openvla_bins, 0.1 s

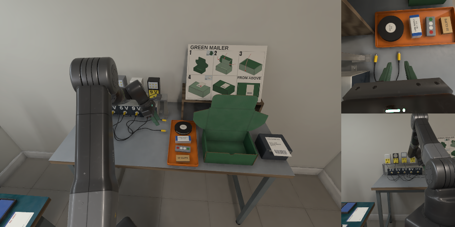R -75 42 930, 42 72 55, -3 62 -78, 34. Base. Head -47 39. Camera 696, 0 -78 -63

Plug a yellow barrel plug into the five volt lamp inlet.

134 132 131 129 136 135 80 128 128 128 128 128
